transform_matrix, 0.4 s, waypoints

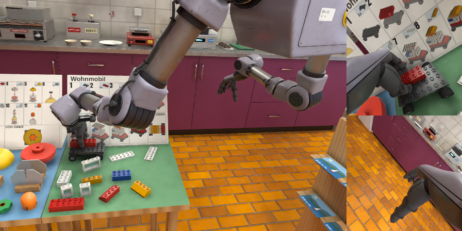R 491 -317 148, 0 0 -100, 100 0 0, 96, tips 15 -12 123, 26 105 124, 5 106 125, -16 106 122, -40 102 103. L 506 415 52, 3 -7 -100, -94 34 -5, 30, tips 14 -20 123, 22 -64 126, 5 -65 126, -12 -42 56, -28 -40 51. Base. Camera -393 585 597, 76 -49 -43, -52 -85 7
right matrix: 0.000 1.000 0.000 0.491 1.000 0.000 0.000 -0.317 0.000 0.000 -1.000 0.148; gripper: 0.096; thumb: 0.015 -0.012 0.123; index: 0.026 0.105 0.124; middle: 0.005 0.106 0.125; ring: -0.016 0.106 0.122; little: -0.040 0.102 0.103
left matrix: -0.341 -0.940 0.027 0.506 -0.938 0.339 -0.073 0.415 0.060 -0.050 -0.997 0.052; gripper: 0.030; thumb: 0.014 -0.020 0.123; index: 0.022 -0.064 0.126; middle: 0.005 -0.065 0.126; ring: -0.012 -0.042 0.056; little: -0.028 -0.040 0.051
base: 0.000 0.000 0.000

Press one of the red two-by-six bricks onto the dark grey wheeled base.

left matrix: -0.341 -0.940 0.030 0.506 -0.938 0.338 -0.075 0.415 0.060 -0.053 -0.997 0.060; gripper: 0.045; thumb: 0.015 -0.015 0.124; index: 0.023 -0.076 0.125; middle: 0.005 -0.074 0.125; ring: -0.012 -0.040 0.063; little: -0.028 -0.038 0.056
